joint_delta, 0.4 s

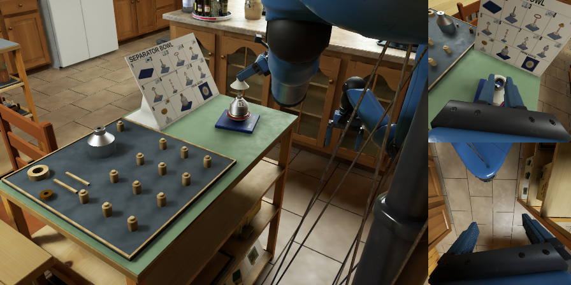R joints 17 -9 115 0 -107 31, 360 -302 879, -2 1 -100, 75 66 -1, 94. L joints -40 45 59 -52 -95 -103, 663 -38 1082, 54 57 -61, 72 -69 0, 24. Torso joints 750. Base. Camera -429 647 1579, 75 -40 -53, -45 -89 2

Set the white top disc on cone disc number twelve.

L500507421503525574494 B500500500
